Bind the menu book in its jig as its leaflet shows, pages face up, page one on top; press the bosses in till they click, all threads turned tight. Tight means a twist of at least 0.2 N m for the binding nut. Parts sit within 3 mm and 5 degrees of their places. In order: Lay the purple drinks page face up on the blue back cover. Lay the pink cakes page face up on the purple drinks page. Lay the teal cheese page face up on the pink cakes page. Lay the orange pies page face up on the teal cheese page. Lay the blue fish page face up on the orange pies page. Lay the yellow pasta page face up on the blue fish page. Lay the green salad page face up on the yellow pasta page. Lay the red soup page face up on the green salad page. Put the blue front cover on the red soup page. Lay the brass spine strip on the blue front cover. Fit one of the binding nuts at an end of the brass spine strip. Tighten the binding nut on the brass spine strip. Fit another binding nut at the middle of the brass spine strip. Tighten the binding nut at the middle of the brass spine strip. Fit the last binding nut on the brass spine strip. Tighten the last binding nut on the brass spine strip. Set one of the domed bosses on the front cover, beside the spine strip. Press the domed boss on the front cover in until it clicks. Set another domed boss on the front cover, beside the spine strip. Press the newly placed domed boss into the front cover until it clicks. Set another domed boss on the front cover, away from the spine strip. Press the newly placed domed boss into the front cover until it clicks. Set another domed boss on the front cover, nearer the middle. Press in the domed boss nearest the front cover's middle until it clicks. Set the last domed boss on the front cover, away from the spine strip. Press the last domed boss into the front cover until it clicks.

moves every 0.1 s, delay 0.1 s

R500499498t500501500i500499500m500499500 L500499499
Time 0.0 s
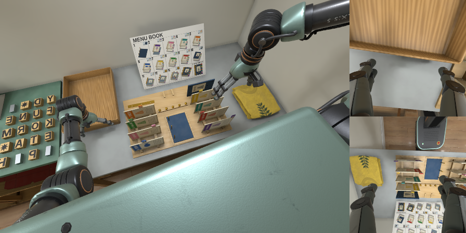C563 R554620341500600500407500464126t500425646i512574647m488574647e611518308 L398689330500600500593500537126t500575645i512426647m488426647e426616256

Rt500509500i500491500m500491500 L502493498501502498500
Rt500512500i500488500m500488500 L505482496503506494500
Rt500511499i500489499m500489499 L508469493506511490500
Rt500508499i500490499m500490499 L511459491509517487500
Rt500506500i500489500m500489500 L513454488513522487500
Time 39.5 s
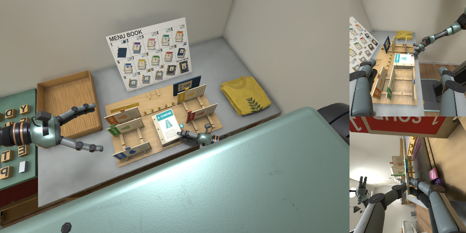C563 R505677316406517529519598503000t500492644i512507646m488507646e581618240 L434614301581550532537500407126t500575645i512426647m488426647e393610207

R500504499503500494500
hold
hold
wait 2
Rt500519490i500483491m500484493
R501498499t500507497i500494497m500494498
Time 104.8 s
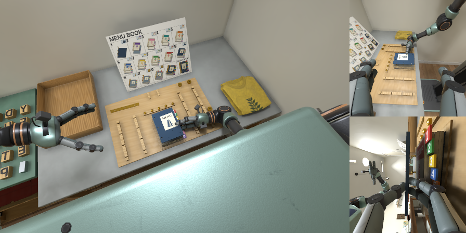C563 R503674329402501479501600504000t500490645i512507646m488505646e569624279 L434614301581550532537500407126t500575645i512426647m488426647e393610207

R500502499502500496500
R500502499502500496500
R500502499502500496500
R500500499502500495500
R500499499502500494500m500483490
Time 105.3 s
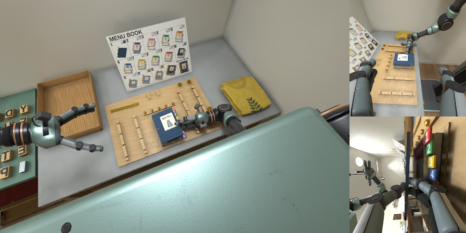C563 R502674329403509479508599507000t500490645i512508646m488505646e571624276 L434614301581550532537500407126t500575645i512426647m488426647e393611207

R500499499502501496500
hold
hold
R501497499497500508500
R501494499495500514500
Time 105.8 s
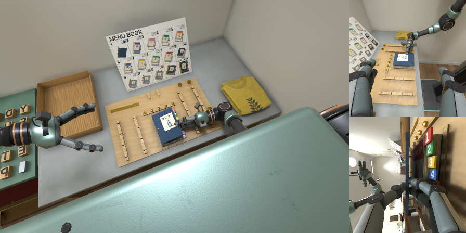C563 R502674328403513480512599508000t500490645i512508646m488506646e572624275 L434614301581550532537500407126t500575645i512426647m488426647e393610207

R501494500497500511500
hold
hold
hold
hold
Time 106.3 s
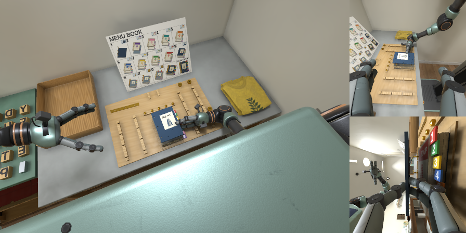C563 R502672328402500479499600505000t500490645i512508646m488507646e570624277 L434614300581550532537500407126t500575645i512426647m488426647e393610207

hold
R500500499
hold
R501500499
hold
